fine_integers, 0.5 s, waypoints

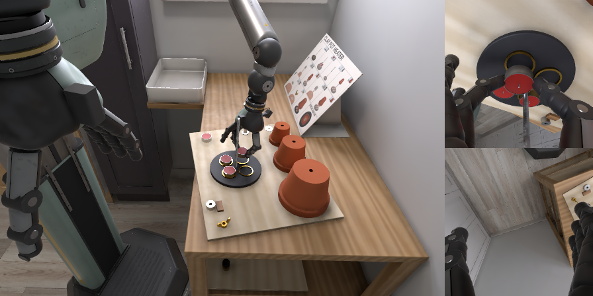R 375 -279 409, 0 0 -100, 0 100 0, 126, tips 0 -75 145, 23 74 147, 0 74 147, -23 74 147. L 455 237 70, -13 -17 -98, 82 -58 -1, 32, tips 0 26 145, 23 -77 145, 0 -24 146, -23 -78 145. Base. Camera 587 -430 642, -22 73 -64, 95 30 1
37497,-27892,40927,-5,-31372,-14,12610,0,-7534,14507,2303,7367,14672,0,7366,14673,-2303,7365,14673,45474,23705,6980,26946,14008,-2908,3186,0,2572,14475,2303,-7748,14502,0,-2384,14622,-2303,-7767,14518,0,0,0

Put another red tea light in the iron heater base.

37487,-27911,40923,-6,-31366,-10,12610,0,-7528,14510,2303,7360,14675,0,7360,14675,-2303,7360,14675,45612,23858,4830,26938,14020,-2894,1701,0,1206,14085,2303,-7797,14482,0,-479,13951,-2303,-7816,14483,7,14,2
